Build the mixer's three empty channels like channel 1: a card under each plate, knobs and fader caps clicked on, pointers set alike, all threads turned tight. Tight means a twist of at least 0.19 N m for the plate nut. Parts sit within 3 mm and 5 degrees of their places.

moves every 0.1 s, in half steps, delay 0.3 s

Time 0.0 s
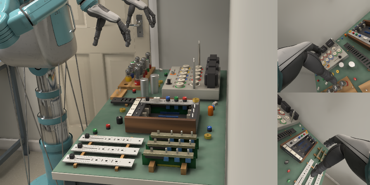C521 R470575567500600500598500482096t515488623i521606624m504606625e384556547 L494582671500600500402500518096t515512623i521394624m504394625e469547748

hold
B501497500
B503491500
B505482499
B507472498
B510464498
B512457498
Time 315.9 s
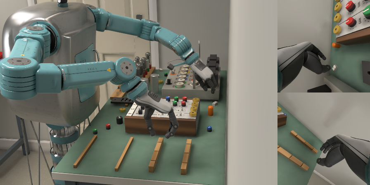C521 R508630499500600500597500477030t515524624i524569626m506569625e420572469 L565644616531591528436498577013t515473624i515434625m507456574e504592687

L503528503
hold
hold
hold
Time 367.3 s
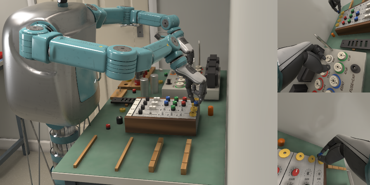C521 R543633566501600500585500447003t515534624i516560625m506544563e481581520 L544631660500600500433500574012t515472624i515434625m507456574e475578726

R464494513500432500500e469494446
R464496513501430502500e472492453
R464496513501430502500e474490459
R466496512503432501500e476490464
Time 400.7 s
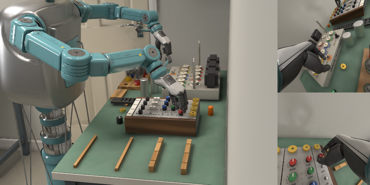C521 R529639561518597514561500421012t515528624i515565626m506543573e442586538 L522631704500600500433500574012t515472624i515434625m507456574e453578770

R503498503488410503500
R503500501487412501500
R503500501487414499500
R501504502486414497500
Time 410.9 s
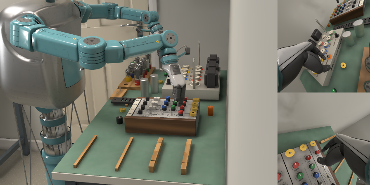C521 R525632564496599515525516404012t515528624i515566625m506544575e454580553 L522632706499600499433500575014t515473624i515432625m507456574e452578770

R414496456494432496500 L502536592491514510500
R412496455493432494500e379482407 L501538595494514511500
R414496456494432492500 L500538593494514511500
R422496459497438493500 L501538591494514511500
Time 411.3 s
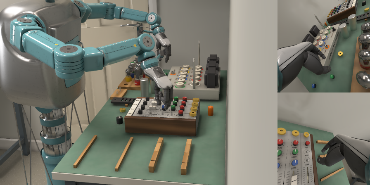C521 R510632555494600508562510422012t515528624i515566625m506544575e439582533 L522638723492599494440500580020t515478624i515429625m507456574e449577772

R431496464498446494500 L503538585494514511500
R445498473498458494500 L504538572496512510500
R461498479498468496500 L504534557497510508500
R479500487499482498500 L502532536500508504500
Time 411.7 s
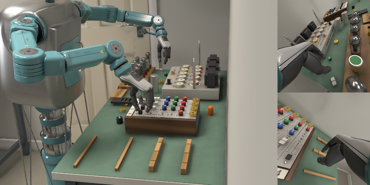C521 R492631546498600501591502459012t515528624i515566625m506544575e412578516 L522646742483598489449501586020t515478624i515429625m507456574e451582770

L499528518502504504500
R500500500 L500518506
hold
hold
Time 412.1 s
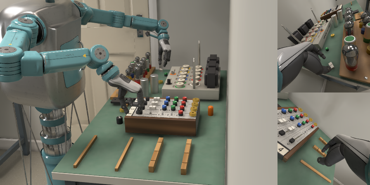C521 R485630542501600500598499478012t515528624i515566625m506544575e397575513 L522653752477597488455501589020t515478624i515429625m507456574e460588762

hold
L493510499
L485522495
L488524496
L495520498
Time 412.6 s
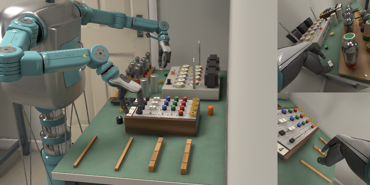C521 R485630542501600500597499478012t515528624i515566625m506544575e397575513 L522655753477597488455500589020t515478624i515429625m507456574e462589760

L499512498
hold
hold
Lt500497500i500503500
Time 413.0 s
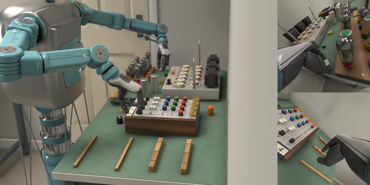C521 R485630542500600500597499478012t515528624i515566625m506544575e397575513 L520659752477597488455500589020t515478624i515429625m507456574e460591761

L500502500t500494500i500505500
Li500505500
L500500500t500495500i500505500
Lt500496500i500505500
Lt500496500i500506500
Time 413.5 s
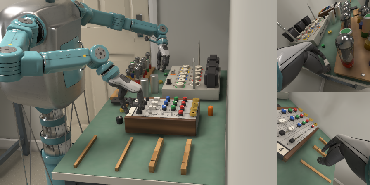C521 R485630542500600500597499478012t515528624i515566625m506544575e397575513 L520660752477597488455500589015t515474624i515432626m507456574e460591761

Lt500498499i500503499
Lt501493498i501508498m500500498
Lt501488496i502512496m500500497
Lt501487496m500500497
Lt501486496i502513496m500500497
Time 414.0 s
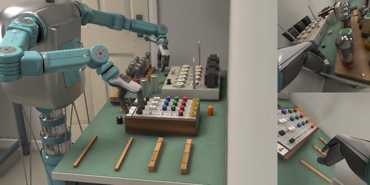C521 R485630542500600500597499478012t515528624i515566625m506544575e397575513 L520660752477597488455500589010t515472625i515436626m507456574e460591761

Lm500500497
Lt501487497m500500497
Lm500500497
hold
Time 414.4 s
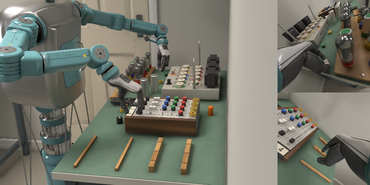C521 R485630542500600500597499478012t515528624i515566625m506544575e397575513 L520660752477597488455500589009t515470624i515437625m507456570e460591761

L500498500m500500497
L500484500
L500464500m500500497
L500442500e484464524
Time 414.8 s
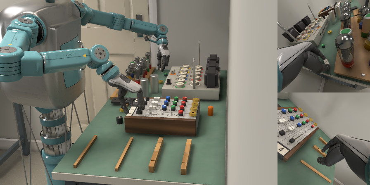C521 R485630542500600500597499478012t515528624i515566625m506544575e397575513 L520660752477597488455500589009t515470624i515437625m507456567e460591761

L500428500
L500416500m500499499
L500414500
L500420500
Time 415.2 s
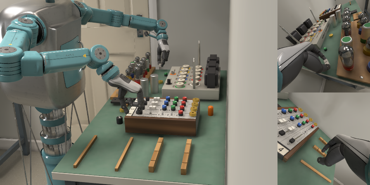C521 R485630542500600500597500478012t515528624i515566625m506544575e397575513 L520651752477597489455499589009t515470624i515437625m507456564e458587764

L500432500
L500446500
L500458500
L500478500
